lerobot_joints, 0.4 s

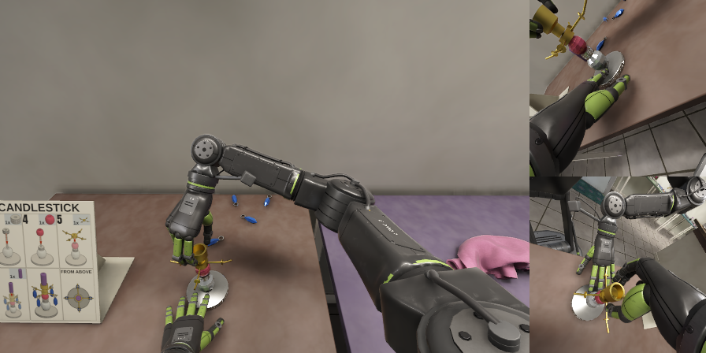R joints 68 34 -59 78 104 -96 -78, 479 -150 163, 1 0 -100, -49 87 0, 43, tips 15 18 124, 23 76 125, 6 76 125, -10 41 66, -21 40 59. L joints 78 6 -122 108 -159 69 -80, 375 -67 -11, 10 4 -99, -87 49 -6, 50, tips 69 -88 87, 35 -148 91, 5 -158 97, -23 -148 93, -49 -123 83. Torso joints 458. Base. Camera 94 -53 624, 66 -48 -58, -59 -81 0
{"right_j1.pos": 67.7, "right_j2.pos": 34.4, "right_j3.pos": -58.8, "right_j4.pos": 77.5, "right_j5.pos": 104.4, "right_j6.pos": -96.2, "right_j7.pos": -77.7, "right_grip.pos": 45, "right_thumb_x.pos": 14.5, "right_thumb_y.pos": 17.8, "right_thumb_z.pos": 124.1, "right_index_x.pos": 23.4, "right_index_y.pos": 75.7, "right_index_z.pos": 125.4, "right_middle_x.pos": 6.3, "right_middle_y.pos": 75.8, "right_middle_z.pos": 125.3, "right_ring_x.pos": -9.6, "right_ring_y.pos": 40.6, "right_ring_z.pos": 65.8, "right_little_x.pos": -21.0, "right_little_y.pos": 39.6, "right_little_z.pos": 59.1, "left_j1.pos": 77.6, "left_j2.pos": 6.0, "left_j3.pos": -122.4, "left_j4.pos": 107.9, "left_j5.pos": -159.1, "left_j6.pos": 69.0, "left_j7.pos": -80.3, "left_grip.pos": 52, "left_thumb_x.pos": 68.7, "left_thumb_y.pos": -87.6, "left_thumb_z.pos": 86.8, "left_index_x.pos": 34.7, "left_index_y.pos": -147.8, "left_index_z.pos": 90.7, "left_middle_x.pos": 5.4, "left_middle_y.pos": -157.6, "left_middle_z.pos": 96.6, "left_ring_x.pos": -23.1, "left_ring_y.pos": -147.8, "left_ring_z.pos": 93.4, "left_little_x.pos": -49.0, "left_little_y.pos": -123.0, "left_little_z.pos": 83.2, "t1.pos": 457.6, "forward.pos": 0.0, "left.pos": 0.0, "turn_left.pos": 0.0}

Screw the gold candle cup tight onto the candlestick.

{"right_j1.pos": 69.4, "right_j2.pos": 30.8, "right_j3.pos": -60.0, "right_j4.pos": 72.7, "right_j5.pos": 104.8, "right_j6.pos": -102.8, "right_j7.pos": -87.9, "right_grip.pos": 15, "right_thumb_x.pos": 16.4, "right_thumb_y.pos": 39.3, "right_thumb_z.pos": 119.9, "right_index_x.pos": 22.6, "right_index_y.pos": 63.4, "right_index_z.pos": 123.6, "right_middle_x.pos": 6.3, "right_middle_y.pos": 63.8, "right_middle_z.pos": 122.8, "right_ring_x.pos": -9.6, "right_ring_y.pos": 40.6, "right_ring_z.pos": 62.8, "right_little_x.pos": -21.0, "right_little_y.pos": 39.6, "right_little_z.pos": 56.1, "left_j1.pos": 77.8, "left_j2.pos": 5.7, "left_j3.pos": -122.3, "left_j4.pos": 106.8, "left_j5.pos": -155.4, "left_j6.pos": 67.6, "left_j7.pos": -82.0, "left_grip.pos": 36, "left_thumb_x.pos": 68.7, "left_thumb_y.pos": -87.7, "left_thumb_z.pos": 87.1, "left_index_x.pos": 32.9, "left_index_y.pos": -143.7, "left_index_z.pos": 95.6, "left_middle_x.pos": 7.8, "left_middle_y.pos": -143.6, "left_middle_z.pos": 111.8, "left_ring_x.pos": -23.2, "left_ring_y.pos": -147.9, "left_ring_z.pos": 93.2, "left_little_x.pos": -49.2, "left_little_y.pos": -123.4, "left_little_z.pos": 81.6, "t1.pos": 457.4, "forward.pos": 0.1, "left.pos": 0.1, "turn_left.pos": 0.0}
